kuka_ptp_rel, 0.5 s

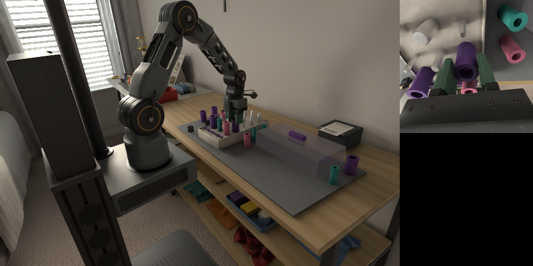R joints -4 29 110 0 41 3, 490 33 102, 0 0 -100, 2 -100 0, 35. Torso joints 480. Base. Camera -175 -673 510, 50 75 -43, 81 -59 -8

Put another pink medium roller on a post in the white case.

PTP_REL {A1 0.18, A2 -3.11, A3 -0.24, A4 -0.01, A5 3.33, A6 -0.16}
GRIP(49.7)
